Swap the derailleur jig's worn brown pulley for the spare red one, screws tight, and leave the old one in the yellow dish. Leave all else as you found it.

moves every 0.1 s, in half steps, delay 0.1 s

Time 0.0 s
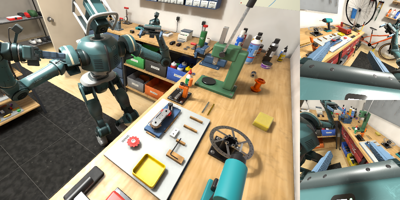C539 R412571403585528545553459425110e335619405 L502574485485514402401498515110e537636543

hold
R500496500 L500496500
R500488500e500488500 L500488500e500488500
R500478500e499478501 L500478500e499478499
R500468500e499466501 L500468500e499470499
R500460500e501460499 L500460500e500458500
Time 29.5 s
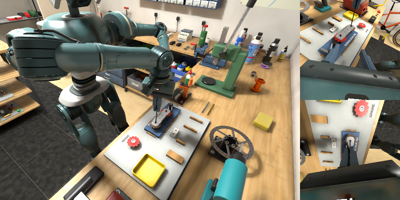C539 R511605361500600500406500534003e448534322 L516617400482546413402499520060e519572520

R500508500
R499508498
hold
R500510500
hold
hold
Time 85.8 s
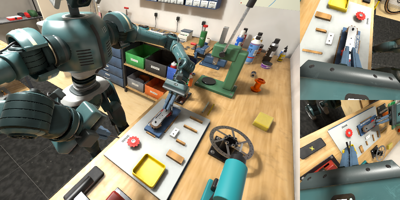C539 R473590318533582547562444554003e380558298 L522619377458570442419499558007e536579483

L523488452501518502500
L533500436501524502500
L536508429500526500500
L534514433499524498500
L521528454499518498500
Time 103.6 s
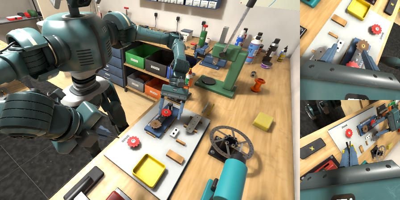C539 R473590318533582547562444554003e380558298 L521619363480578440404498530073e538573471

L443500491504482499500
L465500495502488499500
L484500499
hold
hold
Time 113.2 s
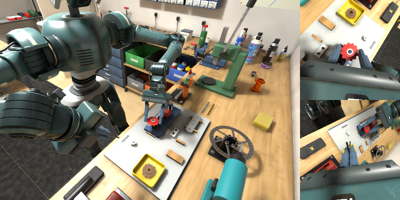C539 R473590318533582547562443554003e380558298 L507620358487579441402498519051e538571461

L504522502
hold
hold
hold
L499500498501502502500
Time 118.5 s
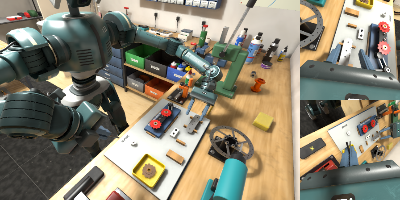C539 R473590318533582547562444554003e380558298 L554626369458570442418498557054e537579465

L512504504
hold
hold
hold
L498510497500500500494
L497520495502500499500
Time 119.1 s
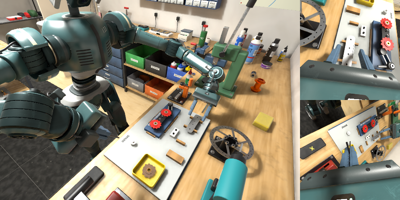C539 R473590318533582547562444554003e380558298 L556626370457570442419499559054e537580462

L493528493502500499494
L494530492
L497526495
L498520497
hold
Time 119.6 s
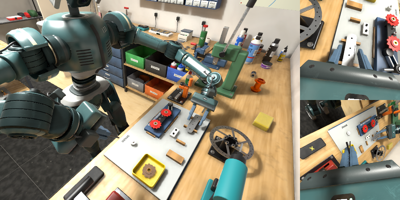C539 R473590318533582547562444554003e380558298 L555633368458570443419499559046e536582460

hold
L500500500500498500494
hold
L501500502500500500494
hold
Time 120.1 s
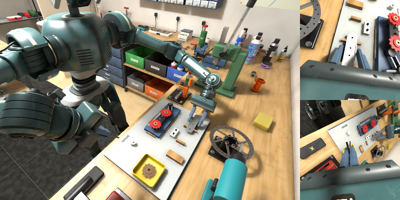C539 R473590318533582547562444554003e380558298 L555634368458570443419499558040e535583460

L500500500500500500494
hold
L500500500500500500494
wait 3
L500478500
L497456499
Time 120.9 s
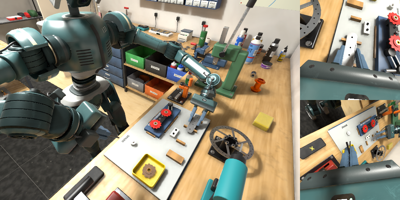C539 R473590318533582547562444554003e380558298 L555634368458570443419499558032e535583460

L486436500
L467432501
L435452501
L405480500
L391496500e501494540
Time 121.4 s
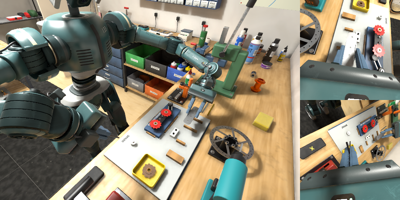C539 R473590318533582547562443554003e380558298 L547620368458571443419499558032e537578467

L392498502
L396498501
L406502502
L441514499
L476526500
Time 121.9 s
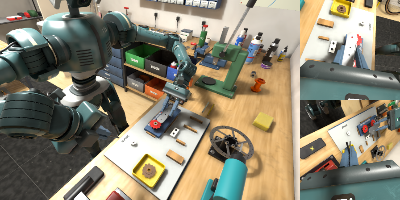C539 R473590318533582547562444554003e380558298 L518619369458570443419499558032e537577475

L493520500
hold
hold
hold
L502504499
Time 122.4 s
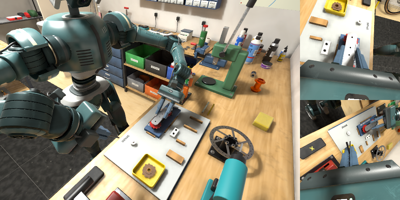C539 R473590318533582547562444554003e380558298 L515623369457570443419498558032e537578475

L502508499
L500510500499500503500
L500510500
L500510500500500500500
L500508500
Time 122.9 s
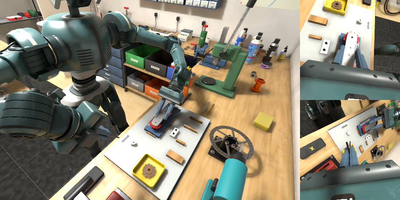C539 R473590318533582547562444554003e380558298 L515625369457569443419498558032e537579475

L500504500
hold
hold
L500504500500500500515
hold
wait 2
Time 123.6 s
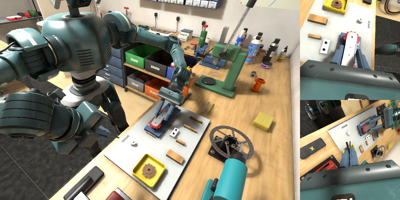C539 R473590318533582547562444554003e380558298 L515626369457570443419498558042e537580475

L501488502
L503470505
L518462490500508500494
L538470464500520500500
L553490444500526500500
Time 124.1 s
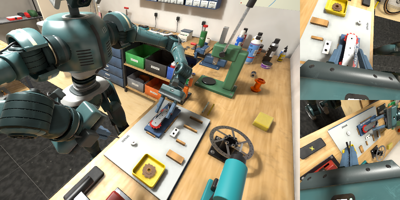C539 R473590318533582547562444554003e380558298 L517621368456570444420498560047e537578474

L557518438502528499494
L547532448499524498500
L529536468499516498494
L516528484499508498500
L507514495500502500494
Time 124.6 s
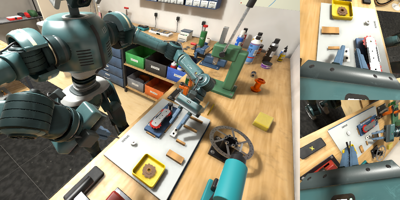C539 R473590318533582547562444554003e380558298 L529625355445570454435499576029e535580450

hold
hold
hold
L495514493501500497495
L490526490
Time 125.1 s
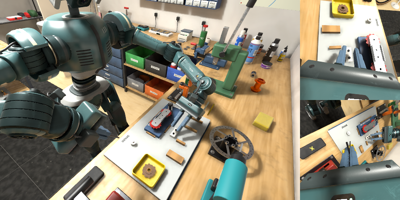C539 R473590318533582547562444554003e380558298 L530627354445570455436499577018e534581449

L490530490501500497500
L494524495
L498512497
hold
L500500500
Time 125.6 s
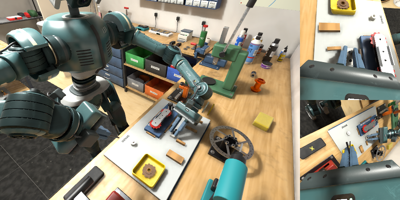C539 R473590318533582547562444554003e380558298 L528633352446571455436500577018e533583447

L500500500500498500495
hold
L498500501500500500496
hold
L500500500500500500497
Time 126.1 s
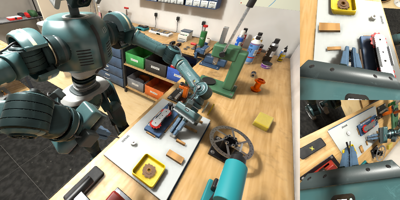C539 R473590318533582547562444554003e380558298 L528633352446571455436500577008e533583447

hold
hold
hold
L500488500
L498470501
L495444503
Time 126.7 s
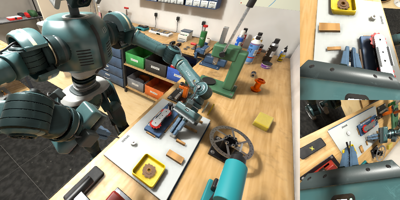C539 R473590318533582547562444554003e380558298 L528632352446571455436500577007e533583447

L486426507500496500500
L457440515500484500500
L431466523501474502500e517480571
L421486526499470503500
L426496522499472503500
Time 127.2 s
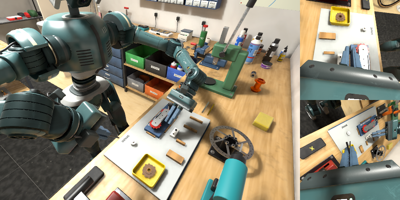C539 R473590318533582547562443554003e380558298 L519618356451571450428499569007e537577458

L450512515499484503500
L479524508499494503500
L494520502501498502500
L500508500
hold
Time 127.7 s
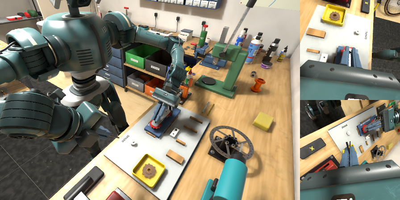C539 R473590318533582547562444554003e380558298 L508620359457570443419498558007e538577465

hold
L500502500
L500504500
L500506500
L500506500498500501500
L500506500
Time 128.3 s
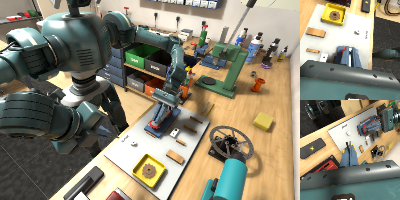C539 R473590318533582547562444554003e380558298 L508621359457570443419498558007e537577465

L500504500
hold
hold
L500500500
L500502500
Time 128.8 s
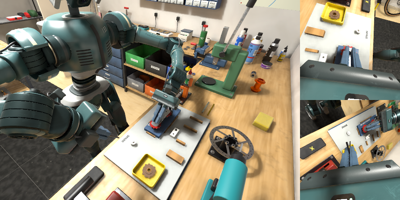C539 R473590318533582547562444554003e380558298 L508622359457570443419498558007e537578465

hold
L500504500500500500513
hold
hold
hold
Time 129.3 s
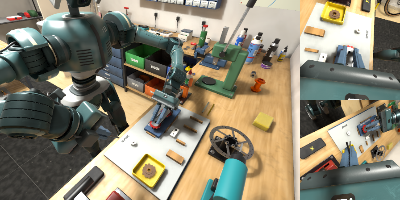C539 R473590318533582547562444554003e380558298 L508623359457570443419498558020e537578465

L500498500
L501486502
L508474504500502500500
L528474505500508500500
L550482502500514500503
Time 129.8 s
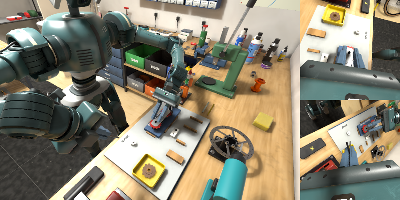C539 R473590318533582547562444554003e380558298 L510619360456570443420498560020e538577466

L568498497499520498500
L577516495499524498500
L572532499499522498500
L560538499499518498500
L544534501501514497500
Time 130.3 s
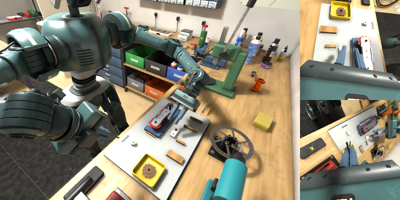C539 R473590318533582547562444554003e380558298 L528623359447570451432500573023e537579459

L529522499502508499500
L513510498
L504504499
L500502500499500498500
hold
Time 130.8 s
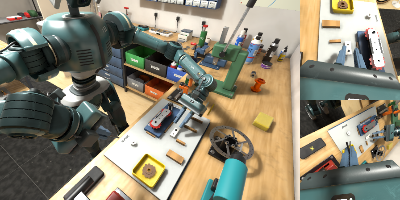C539 R473590318533582547562444554003e380558298 L534627359445570455436500577023e535581453

hold
L495514496501500502495
L490528492
L489530491501500502496
L493522493
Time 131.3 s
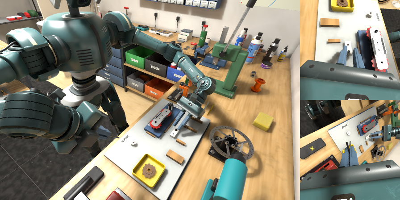C539 R473590318533582547562444554003e380558298 L532631358445570455436499577018e534582452

L498514497
L500504500
hold
L500500500500500500495
hold
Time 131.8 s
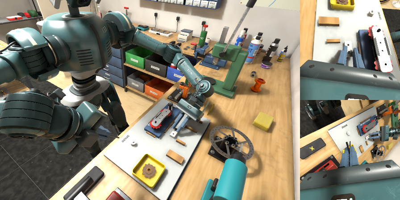C539 R473590318533582547562444554003e380558298 L532633357445570455436499577013e534584451

L500500500500500500497
hold
L500500500500500500497
hold
hold
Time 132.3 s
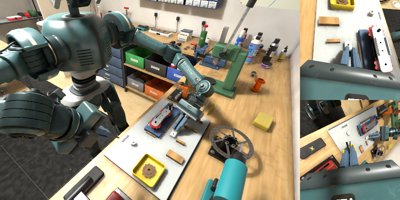C539 R473590318533582547562444554003e380558298 L532633357445570455436499577007e534584451

hold
L500490500
L500478500
L498458501
L495444506500498500500
L487440524500492500500
L478446542500486500500
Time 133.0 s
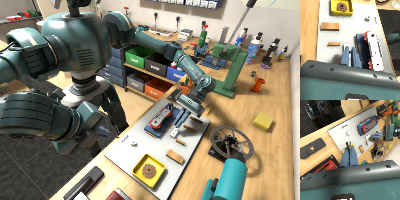C539 R473590318533582547562443554003e380558298 L531625358445570454436499577007e535580453

L472466561500478500500e514476600
L466488570501472502500e505484609
L466500567501474502500
L473504553499480503500
L483514529498490501500
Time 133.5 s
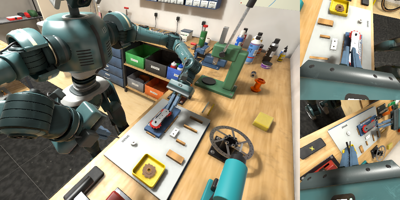C539 R473590318533582547562443554003e380558298 L523617374456570444421499562007e537575478

L492522510500498500500
L498516501
hold
L500502500
hold
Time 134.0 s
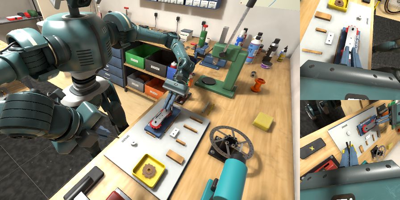C539 R473590318533582547562444554003e380558298 L521620378458570442418499558007e536576484

hold
hold
L499502498
L501504497
L502506499
L500506500500498500500
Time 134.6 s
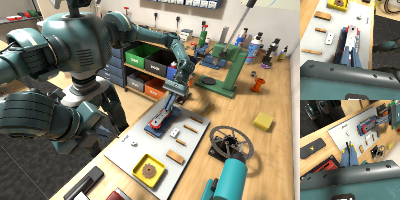C539 R473590318533582547562444554003e380558298 L521621377458570442419499558007e536577483

L500506500
hold
L500502500
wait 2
L500502500
R501500502498500501500 L500504500
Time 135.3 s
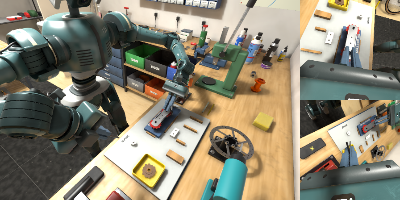C539 R473590318533582547562444554003e380558298 L521622377458570442418499557007e536577483

R507500507497496502500 L500504500
R514500517494490502500 L500504500500500500513
R525500529488480501500
R533502540484474501500 L500498500
R539502546480472502500e570482495 L502484503
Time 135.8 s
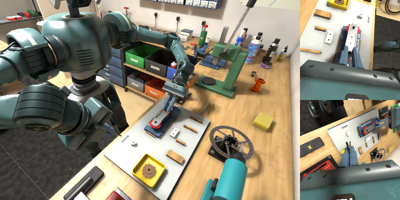C539 R476590322529584545558447562003e386557297 L521623377458570442418499557017e536577483

R540500548480470502500e572478499 L503472508500498500540
R540500548480470502500 L499470523494492502500
R540500548482470503500 L493476536489484505500
R541500549482470503500 L489488544486476507500
R540500548480470502500 L488498545481474508500
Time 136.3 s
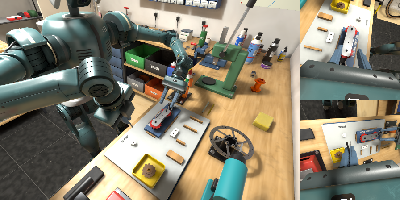C539 R487590334515592535539462584003e406553298 L521617382461567437415499552047e535575491

R541500545480470502500 L487502548481474508500
R541500545481470501500 L487502548483474507500
R542500546480470502500e573474532 L486502546483476507500
R542500546480470502500 L486502544484478509500
R542498546480470502500 L491500533487482506500
